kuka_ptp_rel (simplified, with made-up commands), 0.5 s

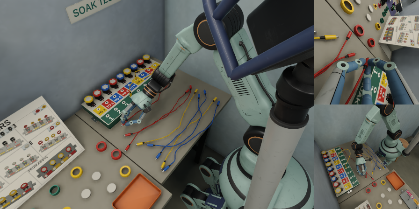R joints 2 24 117 81 54 -86, 449 187 66, 19 79 -58, 90 9 42, 5, tips 0 -11 146, 8 6 145, -7 6 146. Torso joints 169. Base. Camera -1 489 781, 43 -49 -76, -77 -64 -3

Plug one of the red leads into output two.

PTP_REL {A1 -7.67, A2 -11.50, A3 -6.10, A4 -31.82, A5 -9.27, A6 39.26}
GRIP(14.3)
